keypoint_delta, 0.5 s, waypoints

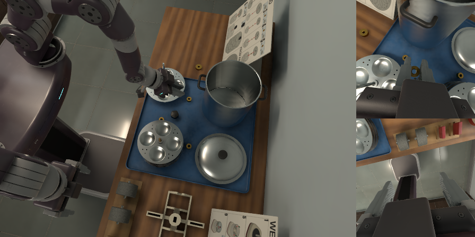R -265 630 64, 0 100 0, -24 0 -97, 94. L 4 819 464, 67 74 8, 13 0 -99, 20. Base. Camera 971, 0 92 39, 100 0 0

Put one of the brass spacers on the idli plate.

R500500500500500501500500501 L445423583494501551492500509 B500500500
